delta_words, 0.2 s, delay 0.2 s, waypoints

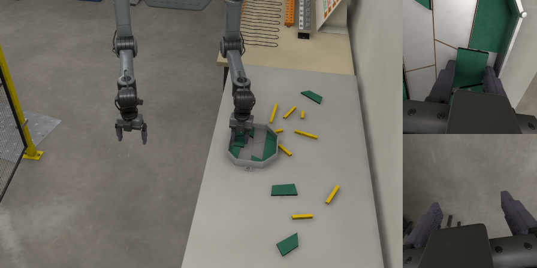R -279 1242 1383, 0 100 0, -98 0 18, 94. L 172 1272 1419, 0 100 0, -98 0 22, 46. Base. Camera 1301, 0 66 75, 100 -1 0

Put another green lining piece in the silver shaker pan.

R down 1 L down 3 ccw 1 open 14 B500500500
